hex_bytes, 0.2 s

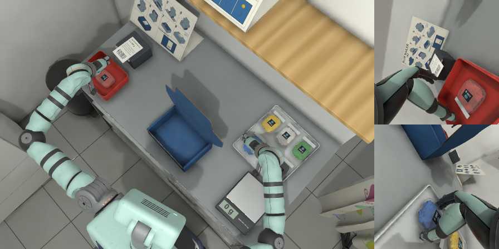R 222 1493 403, 18 97 18, -65 -2 76, 60, tips 13 3 105, 18 76 106, 3 77 105. L -409 1389 717, -25 93 28, -69 3 -72, 76, tips 13 5 104, 18 -83 105, 3 -84 105. Base. Camera 1511, -3 95 32, 100 3 0

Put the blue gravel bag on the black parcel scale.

8008008008008008006FB80180C7FA7FA7F27FA8007F37FA8008008008008008000DB800800800800800800800800800800800800
